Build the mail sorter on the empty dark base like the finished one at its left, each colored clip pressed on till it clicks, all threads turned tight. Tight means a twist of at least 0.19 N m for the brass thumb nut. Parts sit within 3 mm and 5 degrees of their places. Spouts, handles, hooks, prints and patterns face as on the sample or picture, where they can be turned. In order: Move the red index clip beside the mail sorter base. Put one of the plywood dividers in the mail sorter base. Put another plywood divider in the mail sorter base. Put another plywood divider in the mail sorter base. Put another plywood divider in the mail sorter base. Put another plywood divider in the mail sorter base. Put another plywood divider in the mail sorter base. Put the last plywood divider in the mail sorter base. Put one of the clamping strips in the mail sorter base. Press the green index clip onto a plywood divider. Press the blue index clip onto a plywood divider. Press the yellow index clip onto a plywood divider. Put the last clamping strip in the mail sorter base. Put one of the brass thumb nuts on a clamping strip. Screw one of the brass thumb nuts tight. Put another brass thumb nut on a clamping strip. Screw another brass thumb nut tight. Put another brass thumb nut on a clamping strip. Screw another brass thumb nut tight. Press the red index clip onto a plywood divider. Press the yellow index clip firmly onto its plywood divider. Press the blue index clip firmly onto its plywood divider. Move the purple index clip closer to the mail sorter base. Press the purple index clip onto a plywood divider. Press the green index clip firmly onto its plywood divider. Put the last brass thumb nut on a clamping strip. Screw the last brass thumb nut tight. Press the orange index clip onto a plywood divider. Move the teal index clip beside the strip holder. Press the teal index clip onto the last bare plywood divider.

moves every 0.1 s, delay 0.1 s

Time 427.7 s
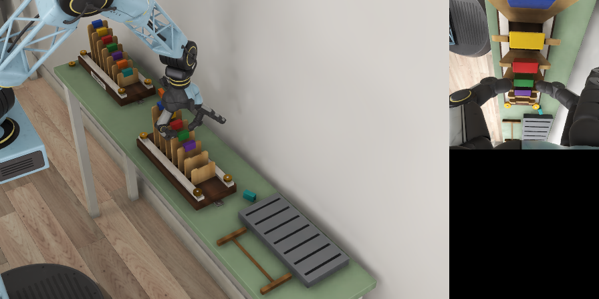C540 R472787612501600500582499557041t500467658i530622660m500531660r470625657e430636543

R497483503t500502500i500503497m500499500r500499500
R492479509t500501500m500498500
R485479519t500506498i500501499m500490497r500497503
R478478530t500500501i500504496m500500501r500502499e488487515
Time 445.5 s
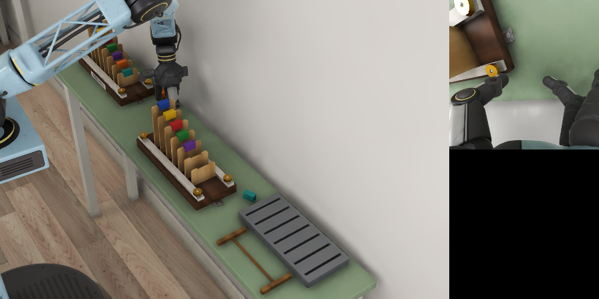C540 R460809670508596475476526593065t500459675i530625656m500547678r470625657e452669599

R493501476t500489501
R482501481t500487501e499493490
R474500489t500490501
R476499502
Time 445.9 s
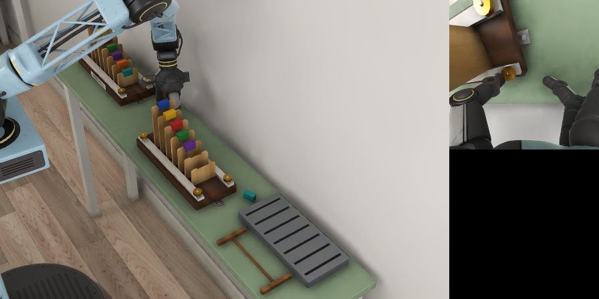C540 R458810661508597475475526593076t500447676i530625656m500547678r470625657e452665593

R480500510t500499500
R488501517t500503500
R496500521t500506500
R506500521t500507500
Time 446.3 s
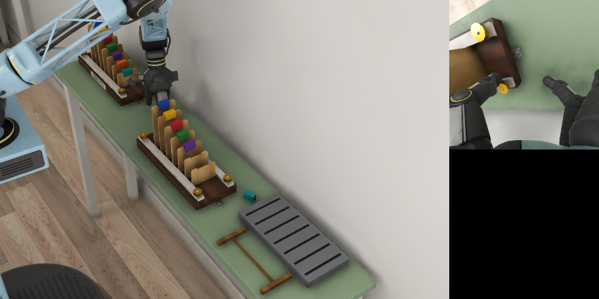C540 R451810665508596475476526593080t500444676i530625656m500547678r470625657e450665599

R515500518t500509500e504512506
R524501509t500507499
R528502499t500504499
R522501489
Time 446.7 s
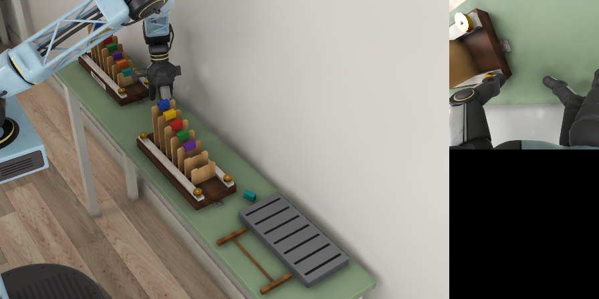C540 R455810672508596475477527594070t500453676i530625656m500547678r470625657e451669601

R515500482t500497500
R506501477t500494501
R496501476t500491502e501493483
R485501479t500488502
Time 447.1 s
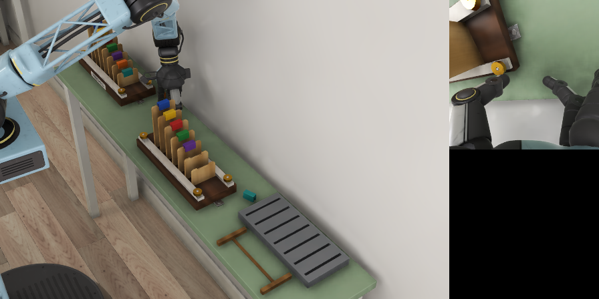C540 R462810666509597475475526593063t500461674i530625656m500547678r470625657e452667595

R475501483t500486502
R472500496t500492500
R478500509t500497500
R487501516t500499500
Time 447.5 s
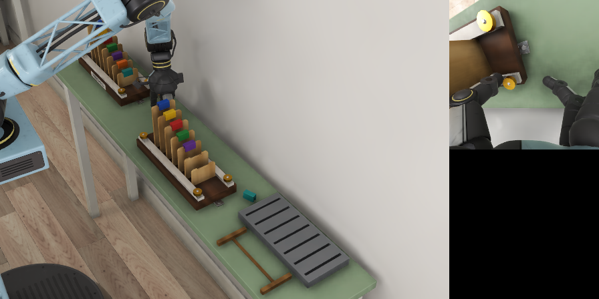C540 R455810661509597475475526593077t500447676i530625656m500547678r470625657e451665594

R493500519t500503500e501507513
R497500514t500505500
Rt500507500
Rt500508500
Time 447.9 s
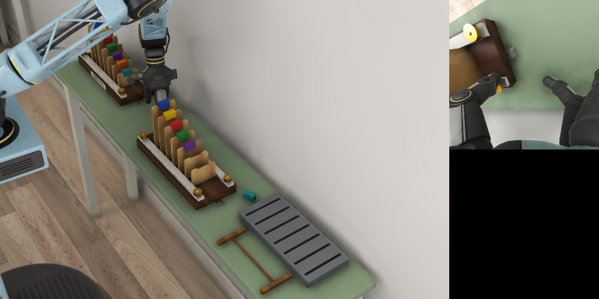C540 R451810668508596475476526593079t500444676i530625656m500547678r470625657e450666600

Rt500508500
R503500502t500507499
R508500507
R513500512t500504499
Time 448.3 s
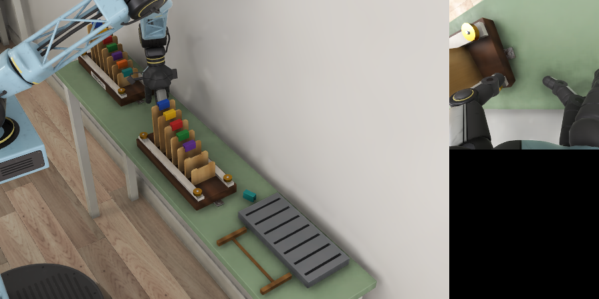C540 R451810668508596475476526593072t500451676i530625656m500547678r470625657e451667600

R521500510
R523501502t500499500
R520500492t500497501
R516500485t500495501e505500485
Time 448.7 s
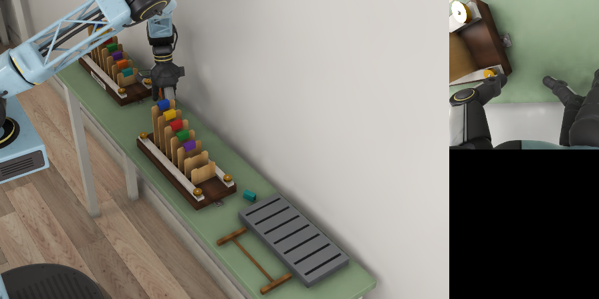C540 R459810671508597475476526593067t500456675i530625656m500547678r470625657e452669600

R508500478t500492501e503496482
R499500475t500490501e501493483
R487500478t500489501
R477501484t500489501
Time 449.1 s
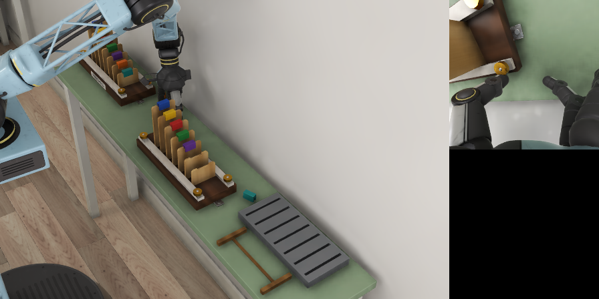C540 R463810665509597475475526593067t500457675i530625656m500547678r470625657e453668595

R475500496t500495500
R478500506
R484499514t500501500
R491499519e500507513
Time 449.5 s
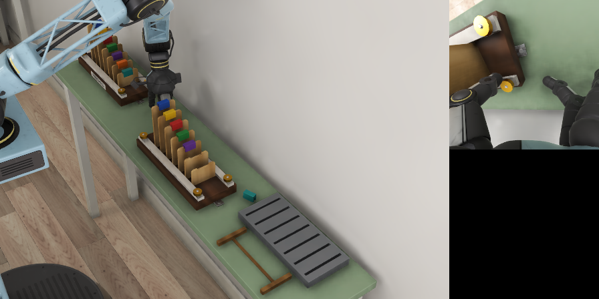C540 R453810663509597475475526593079t500444676i530625656m500547678r470625657e450665597

R501500521t500504500
R511501520t500506500
R520500515t500508500
R528501506t500506500
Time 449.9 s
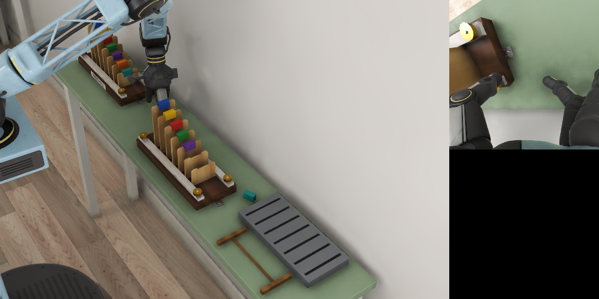C540 R451810670508596475477526594077t500446676i530625656m500547678r470625657e450667601

R526502493t500503500
R520500484e506501483
R511500478t500496501
R502501476t500492501
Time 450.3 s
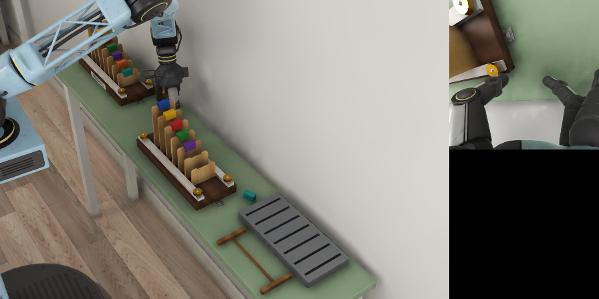C540 R461810669508596475476526593065t500459675i530625656m500547678r470625657e453669597

R490500478t500490501
R480501481t500488501
R473500491t500492500
R476499503e497498506
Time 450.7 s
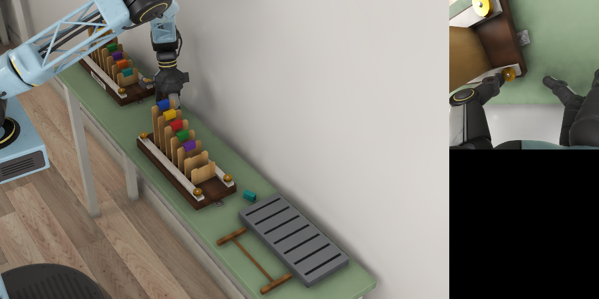C540 R458810661508597475475526593076t500448676i530625656m500547678r470625657e451665594

R482500513
R489501517t500502500
R498500521t500504500
R507500522t500506500
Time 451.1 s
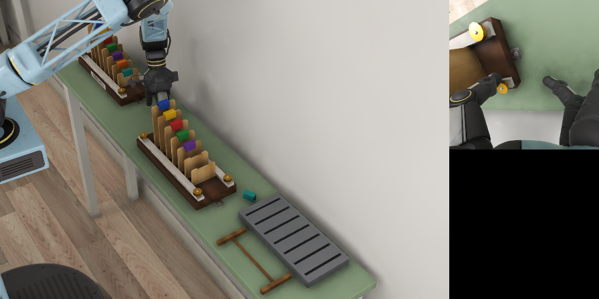C540 R451810665508596475476526593080t500444676i530625656m500547678r470625657e451666598

R518500516t500507500
R526501508t500507500
R528502496e507507489
R522501488t500501500e507504485
